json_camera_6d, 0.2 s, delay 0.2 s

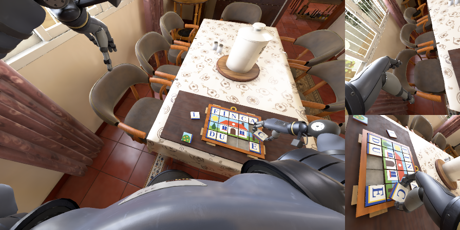R 480 105 622, 4 58 81, -57 -65 49, 51, tips 15 13 124, 24 79 126, 6 79 126, -10 42 56, -22 42 51. L -215 -203 404, 0 54 84, 18 83 -53, 96, tips 15 12 123, 21 -106 124, 4 -106 125, -13 -107 122, -28 -104 102. Base. Camera 653, 0 -54 -84
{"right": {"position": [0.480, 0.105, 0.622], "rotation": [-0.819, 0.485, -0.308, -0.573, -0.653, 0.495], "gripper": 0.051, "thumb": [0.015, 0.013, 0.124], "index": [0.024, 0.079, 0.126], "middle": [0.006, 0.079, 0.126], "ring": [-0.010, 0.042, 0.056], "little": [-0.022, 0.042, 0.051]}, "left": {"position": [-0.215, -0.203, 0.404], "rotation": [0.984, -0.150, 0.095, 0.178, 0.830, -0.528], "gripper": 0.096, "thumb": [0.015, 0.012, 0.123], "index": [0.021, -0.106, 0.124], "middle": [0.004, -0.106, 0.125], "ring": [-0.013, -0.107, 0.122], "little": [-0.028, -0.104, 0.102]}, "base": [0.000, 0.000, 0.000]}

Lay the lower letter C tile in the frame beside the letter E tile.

{"right": {"position": [0.435, 0.124, 0.615], "rotation": [-0.618, 0.661, -0.425, -0.784, -0.474, 0.402], "gripper": 0.036, "thumb": [0.016, 0.024, 0.123], "index": [0.023, 0.075, 0.126], "middle": [0.006, 0.073, 0.124], "ring": [-0.010, 0.042, 0.057], "little": [-0.021, 0.042, 0.051]}, "left": {"position": [-0.216, -0.203, 0.405], "rotation": [0.984, -0.150, 0.095, 0.178, 0.830, -0.528], "gripper": 0.096, "thumb": [0.015, 0.012, 0.123], "index": [0.021, -0.106, 0.124], "middle": [0.004, -0.106, 0.125], "ring": [-0.013, -0.107, 0.122], "little": [-0.028, -0.104, 0.102]}, "base": [0.000, 0.000, 0.000]}
